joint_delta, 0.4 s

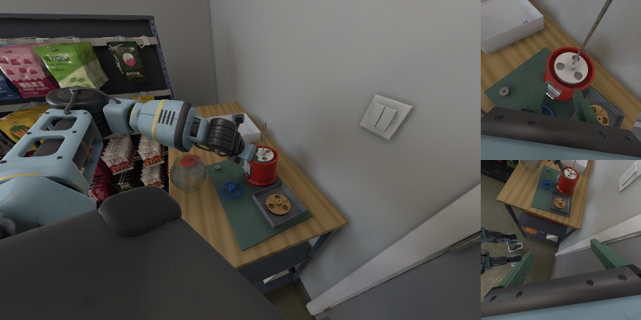R joints 43 131 14 142 -29 42 -50, 309 -193 1215, 38 50 -78, 92 -11 38, 110. L joints 129 66 -114 125 -131 63 77, 534 322 1004, 67 6 -74, 9 -100 0, 50. Torso joints 446. Base. Head 39 40. Camera 157 54 1370, 60 48 -64, 63 -78 0

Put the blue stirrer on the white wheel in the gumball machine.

R497501499501499498500500 L444504484594399651728500 B500500500 E499500
